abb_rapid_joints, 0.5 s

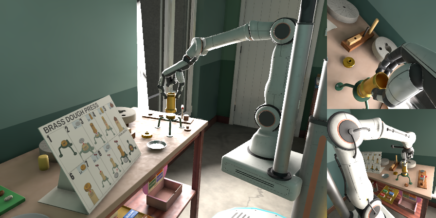R joints -3 -7 115 13 50 -57, 558 112 201, 0 0 -100, 84 54 0, 39, tips 21 36 176, 34 96 178, 8 97 178, -14 61 79, -31 60 72. Torso joints 360. Base. Camera -351 1120 548, 66 -69 -30, -72 -70 2
MoveAbsJ [-3.1,-7.4,114.6,13.0,49.7,-57.5], vmax, fine, tool0;
g_MoveTo 38.6;
Set_thumb [21.3,36.5,176.5];
Set_index [33.8,96.0,178.1];
Set_middle [8.4,96.7,177.5];
Set_ring [-14.1,61.2,79.2];
Set_little [-31.3,60.0,71.9];
Set_torso [360.3];
Set_base [0.0,0.0,0.0];

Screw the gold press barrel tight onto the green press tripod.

MoveAbsJ [-3.1,-7.3,115.4,13.8,48.7,-57.9], vmax, fine, tool0;
g_MoveTo 24.1;
Set_thumb [24.7,73.0,164.5];
Set_index [31.8,77.1,172.8];
Set_middle [8.0,79.8,171.2];
Set_ring [-14.3,61.5,78.9];
Set_little [-30.7,59.9,71.9];
